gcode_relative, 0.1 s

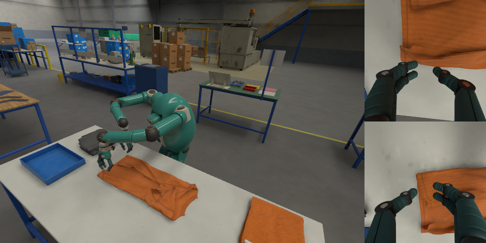R 406 20 88, 0 0 -100, -40 91 0, 31, tips 0 -25 145, 12 23 146, -12 23 146. L 591 157 95, 7 0 -100, -45 89 -4, 30, tips 0 24 145, 12 -23 147, -12 -23 146. Base. Camera 739 1149 909, -54 -71 -45, -81 59 5

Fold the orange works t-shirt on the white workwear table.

T1 G91 G1 X-1.3 Y7.5 Z0.1 A-0.1 B0.0 C0.4 S31.0
T2 G91 G1 X0.0 Y0.0 Z0.0 A0.0 B0.0 C0.0 S29.8
M100 (base) 0.9 -2.7 -0.6
